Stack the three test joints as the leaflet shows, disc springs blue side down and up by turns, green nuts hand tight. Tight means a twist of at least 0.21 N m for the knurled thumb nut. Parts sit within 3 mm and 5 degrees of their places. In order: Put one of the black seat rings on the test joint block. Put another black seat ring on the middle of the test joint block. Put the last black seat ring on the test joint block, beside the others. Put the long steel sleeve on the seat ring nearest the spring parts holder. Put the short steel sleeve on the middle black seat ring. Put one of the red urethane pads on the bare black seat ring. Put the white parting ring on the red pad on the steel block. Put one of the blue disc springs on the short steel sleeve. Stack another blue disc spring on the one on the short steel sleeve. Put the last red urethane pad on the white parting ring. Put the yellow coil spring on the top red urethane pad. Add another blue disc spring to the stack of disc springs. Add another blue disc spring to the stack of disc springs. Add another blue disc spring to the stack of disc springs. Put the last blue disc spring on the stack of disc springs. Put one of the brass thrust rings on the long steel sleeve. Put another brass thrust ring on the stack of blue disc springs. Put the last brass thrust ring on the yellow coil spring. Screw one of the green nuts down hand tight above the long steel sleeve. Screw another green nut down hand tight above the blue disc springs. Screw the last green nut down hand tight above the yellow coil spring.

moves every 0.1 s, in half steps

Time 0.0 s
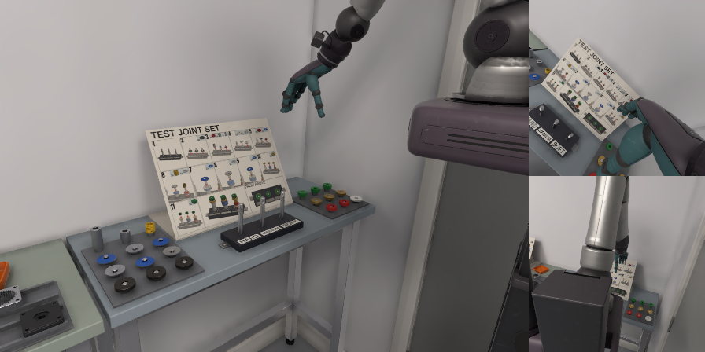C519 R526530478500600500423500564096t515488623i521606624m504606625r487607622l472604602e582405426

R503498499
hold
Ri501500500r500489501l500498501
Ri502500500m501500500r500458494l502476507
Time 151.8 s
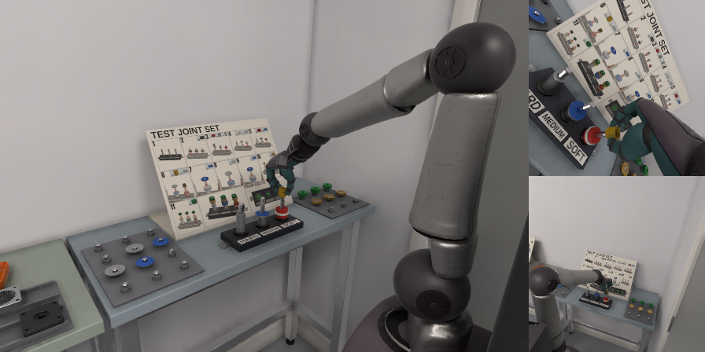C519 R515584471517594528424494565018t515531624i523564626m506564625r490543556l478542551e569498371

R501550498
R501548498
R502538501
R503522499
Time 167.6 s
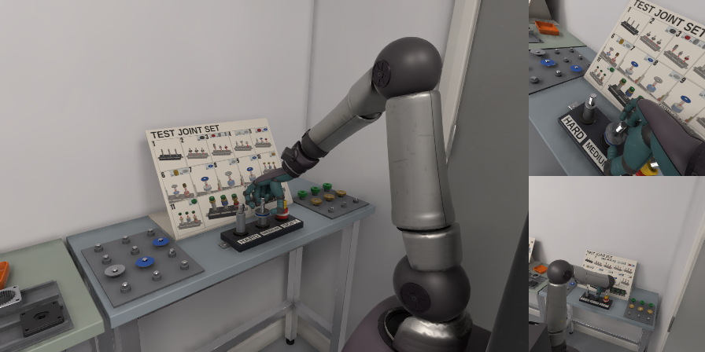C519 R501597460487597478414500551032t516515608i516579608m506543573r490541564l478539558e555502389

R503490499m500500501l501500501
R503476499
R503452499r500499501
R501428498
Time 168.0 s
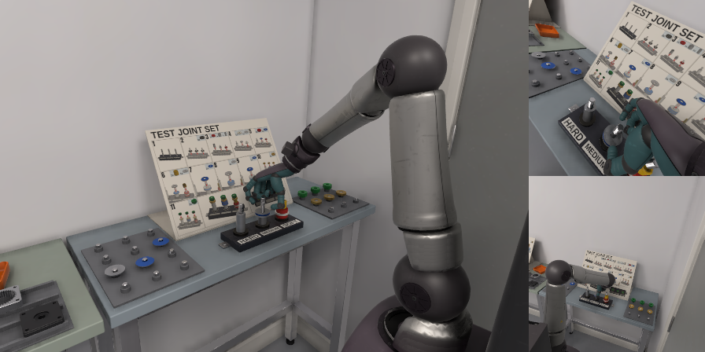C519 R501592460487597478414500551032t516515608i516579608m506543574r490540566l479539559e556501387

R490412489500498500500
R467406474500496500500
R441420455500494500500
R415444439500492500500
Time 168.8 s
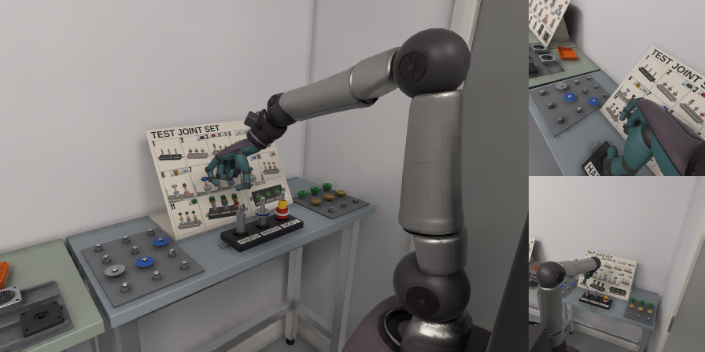C519 R476575443489597477409500542032t516515608i516579608m506543574r490540566l479539559e560500379

R391498422499486502500
R391500422499486502500
R390502423500486500500
R393506423500486500500
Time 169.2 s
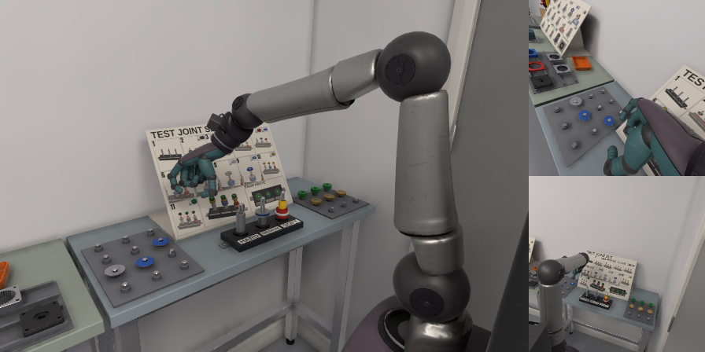C519 R457575430492597475406501535032t516515608i516579608m506543574r490540566l479539559e554501380

R397520428502486501500e442514506
R403540429501486503500e436518504
R415566439501488503500e433522509
R432590450499490502500
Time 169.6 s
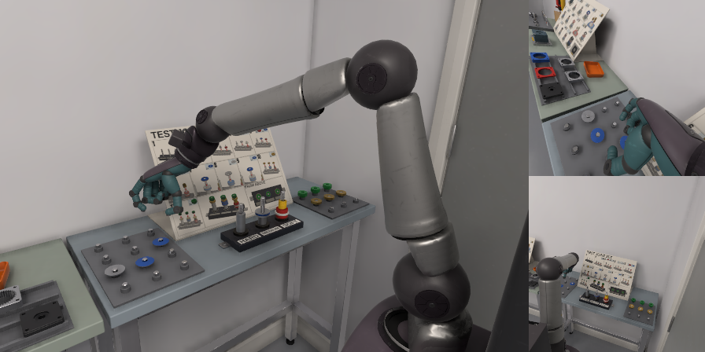C519 R442581420493597475404500528032t516515608i516579608m506543574r490540566l479539559e543504381

R453602466
R474602481
R489586491
R499566497
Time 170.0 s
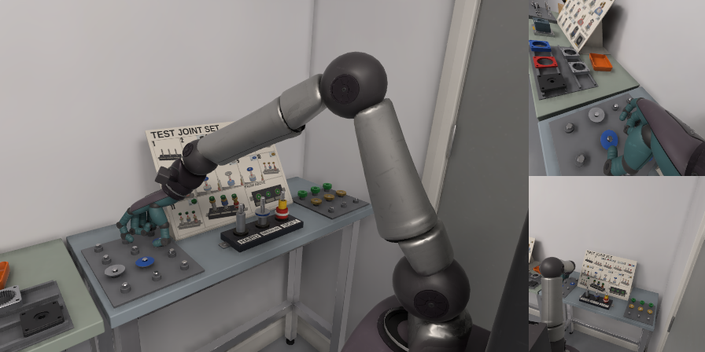C519 R436599415494596475403500525032t516515608i516579608m506543574r490540566l479539559e535508385

R503542499
hold
hold
R503500499
hold
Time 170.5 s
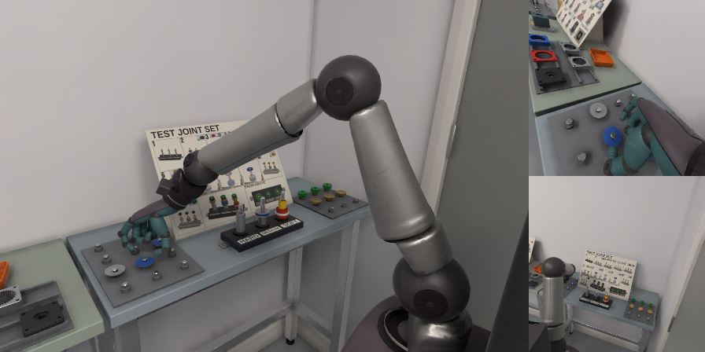C519 R436604415493597475403500525032t516515608i516579608m506543574r490540566l479539559e533509387

hold
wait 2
R503508499t500502500i500498500
R503520499t500504499i500495499m500500497r500500498l500501498
R503528499t500501500i500499500m500501500r500501500l500501500
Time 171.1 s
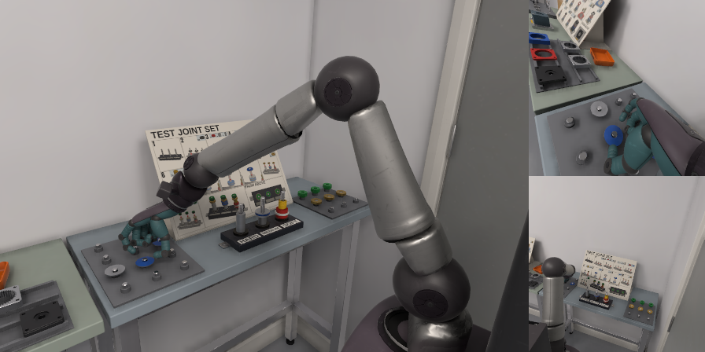C519 R436606415493597475403500525028t516517607i516576608m506544573r490540565l479539558e533509388

R502528501t500504499i500497499m500500498r500501498l500500499
Rt500499499i500502500m500500502r500500501l500500501
hold
Rl500500501
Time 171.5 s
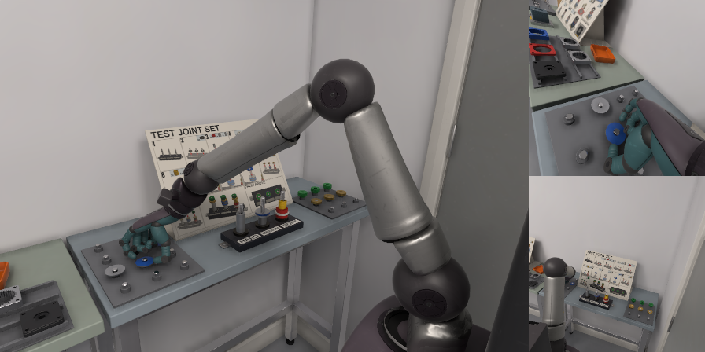C519 R436609415493597475403500525028t516517607i516577607m506544574r490540566l479539559e531510389

R503500499t500499500
hold
hold
Rt501511500i501489500
Rt500502500i500498500m500500499
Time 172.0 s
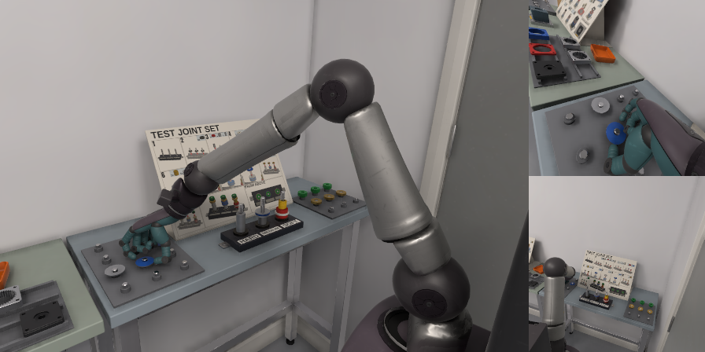C519 R436609415493597475403500525026t516519607i516575608m506544574r490540566l479539559e531510389

Rt500502500i500497500m500500499
Rt500496500i500499500m500499500
Rt500500499i501495499m500500499r500500499
Rt501502500i501496500m500500501r499500500
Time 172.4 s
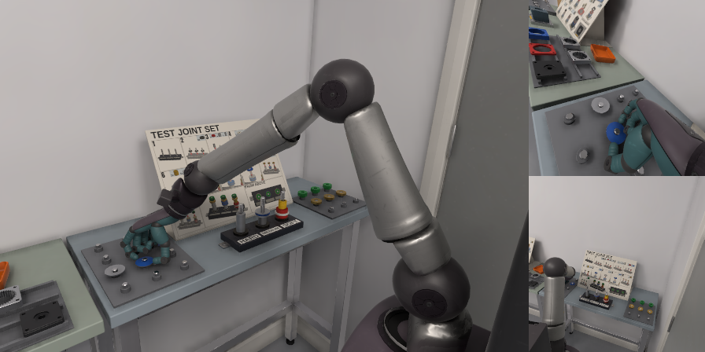C519 R436609415493597475403500525022t516520607i517571608m506543574r490540566l479539559e531510389

Rt501504500i501496500
Rt501505500i499500500m500500501r500500501
Rt500502499i500498499m500500499r500501500
Rt500504498i501496498m500500497r500500497l500500498
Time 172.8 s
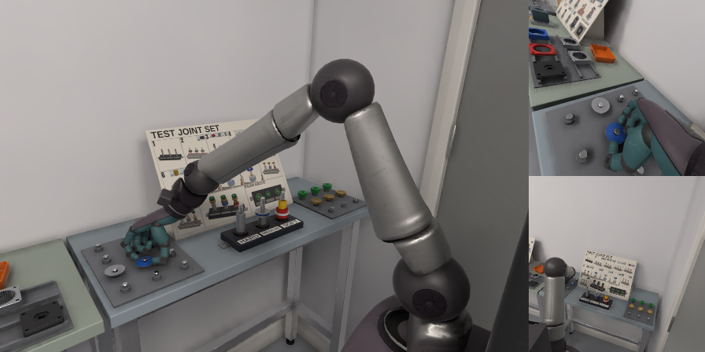C519 R436609415493597475403500525020t517522607i517570608m506543574r490540566l479539559e531510389

Ri501495498l501500497
Ri501494498m500500497r500500497
Rm500500497r500500497l501501498
Rm500500497r500500497l500500498
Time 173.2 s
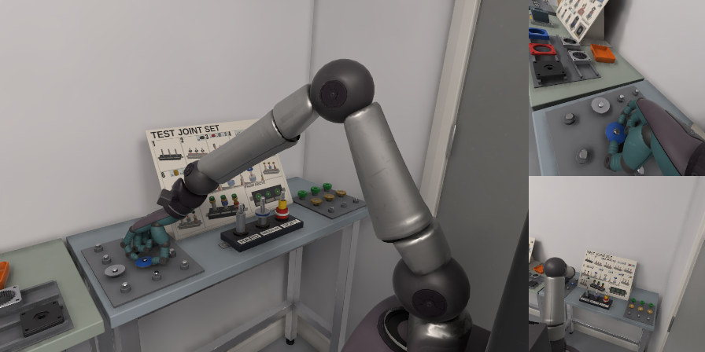C519 R436609415493597475403500525020t517522607i517570608m506544570r490540562l479540556e531510389

Rt499503499m500500497l500500498
Rm500500497r500501497l500500498
R503496499
R503488499m500500497l500501498
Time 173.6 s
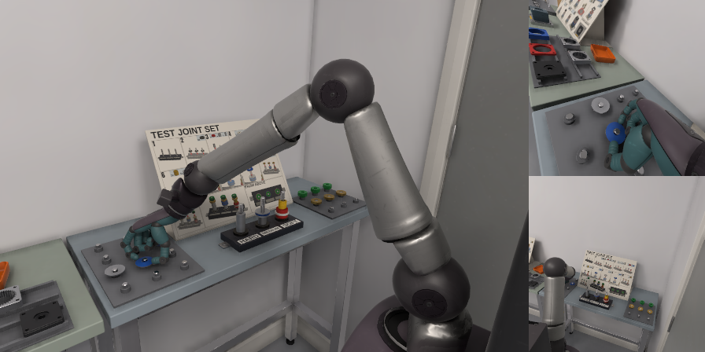C519 R436609415493597475403500525020t517522607i517570608m506544567r490541559l479540554e531510389

R502478501
R503458502m500501498r500501499l500501499
R505440503
R512414507
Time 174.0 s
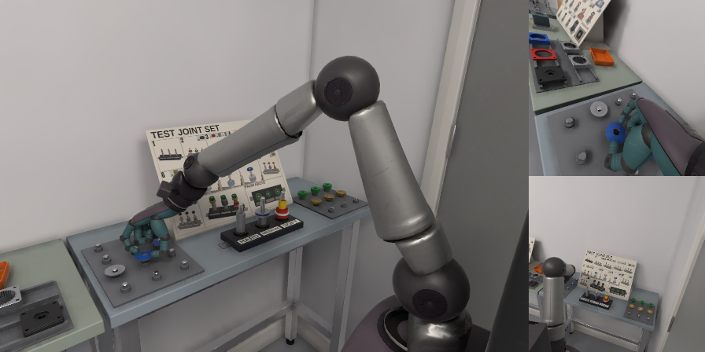C519 R436603415493596475403500525020t517522607i517570608m506544564r490542558l478541552e533509387

R522396514500502500500
R542390527500506500500
R563398542500510500500
R586420559500514500500
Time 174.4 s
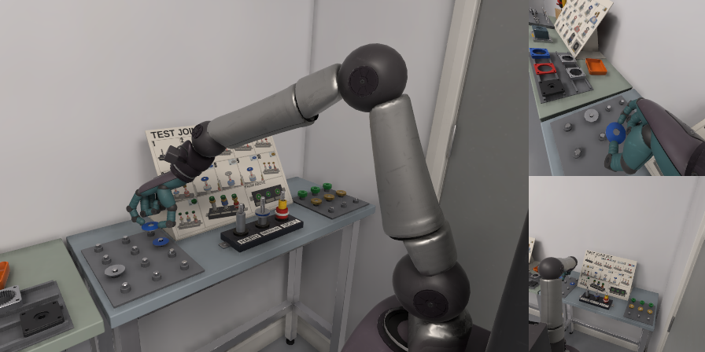C519 R441586419492597475404500528020t517522607i517570608m506545564r490542558l478541552e542504383

R601446569500514500500
R611470575500516500500
R614486577500516500500
R616494578498516499500
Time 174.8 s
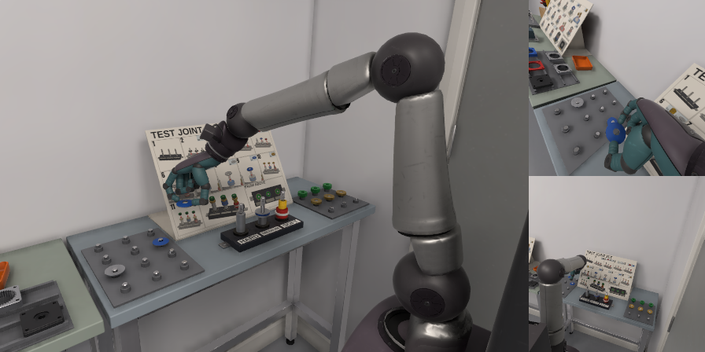C519 R459579431490597476407499537020t517522607i517570608m506545564r490542558l478541552e553501381

R614498577501516498500
R614500577501516498500
R614500577500516500500
R614500577500514500500
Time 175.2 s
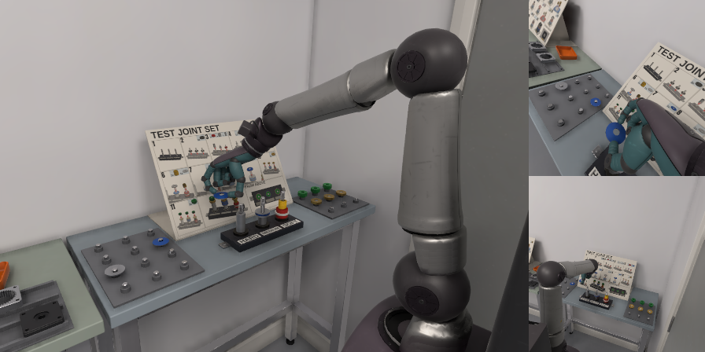C519 R478579444488597477411499546020t517522607i517570608m506545564r490542558l478541552e559500379

R613504576500512500500
R604510571
R590514559
R565522543e485504519
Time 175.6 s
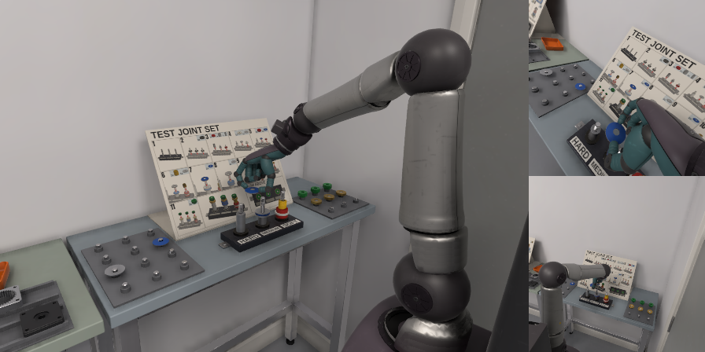C519 R496580457486597478414499550020t517522607i517570608m506545564r490542558l478541552e561500381

R541524526
R519520512
hold
hold
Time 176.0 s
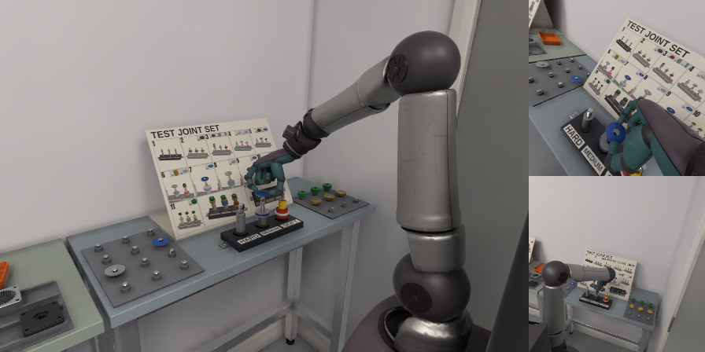C519 R501584460487597478414499550020t517522607i517570608m506545564r490542558l478541552e559500384

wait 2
R501500498
R501504498
R501508498
R503512499
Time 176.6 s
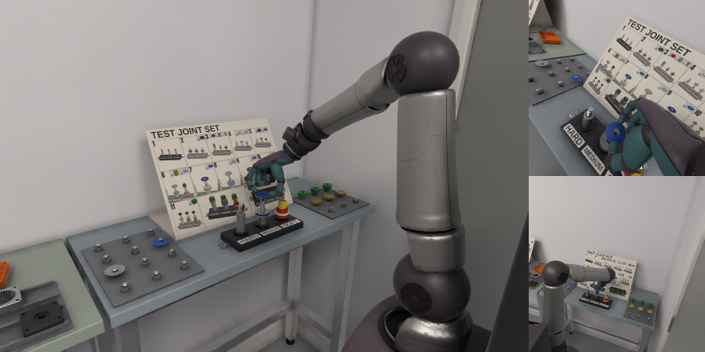C519 R501585460487597478414500550020t517522607i517570608m506545564r490542558l478541552e559500384

R503512499
R503512499
R501512498
R501512498
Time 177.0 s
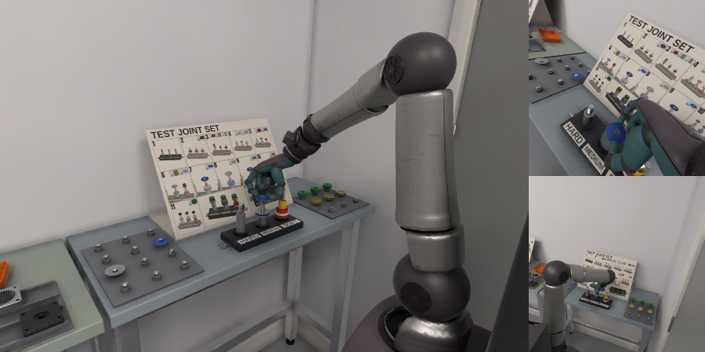C519 R501587460487597478414500550020t517522607i517570608m506545564r490542558l478541552e558500385

R501512498
R503512499
R503512499
R501514498
